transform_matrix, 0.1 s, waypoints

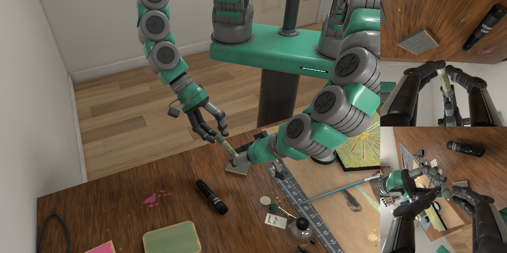R 683 -26 150, 15 67 -72, -16 -70 -69, 29, tips 0 -23 145, 12 23 146, -12 23 146. L 698 31 96, -16 -70 -70, 92 -36 15, 5, tips 0 11 145, 12 -4 143, -12 -17 148. Camera 1246 208 710, -66 -37 -66, -43 90 -7
right matrix: 0.975 -0.164 0.153 0.683 -0.224 -0.704 0.673 -0.026 -0.002 -0.691 -0.723 0.150; gripper: 0.029; thumb: 0.000 -0.023 0.145; index: 0.012 0.023 0.146; middle: -0.012 0.023 0.146
left matrix: 0.359 0.919 -0.162 0.698 0.616 -0.364 -0.698 0.031 -0.701 0.150 -0.697 0.096; gripper: 0.005; thumb: 0.000 0.011 0.145; index: 0.012 -0.004 0.143; middle: -0.012 -0.017 0.148

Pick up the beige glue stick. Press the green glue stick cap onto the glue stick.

right matrix: 0.976 -0.158 0.151 0.680 -0.219 -0.712 0.667 -0.040 0.002 -0.684 -0.730 0.164; thumb: 0.000 -0.024 0.145; middle: -0.012 0.024 0.146
left matrix: 0.361 0.918 -0.164 0.698 0.608 -0.365 -0.705 0.031 -0.707 0.155 -0.690 0.097; gripper: 0.000; thumb: 0.000 0.004 0.142; index: 0.012 -0.004 0.144; middle: -0.012 -0.004 0.143
